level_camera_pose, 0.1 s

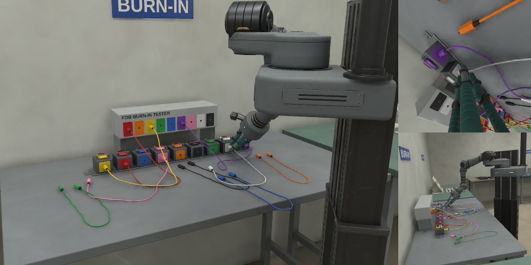R 148 482 1539, -39 70 60, 38 72 -59, 24. Base. Camera 526, 0 26 96, 100 0 0
R537620635461570560538572441024 B500500500

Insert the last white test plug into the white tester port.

R539618632461570560537572441028
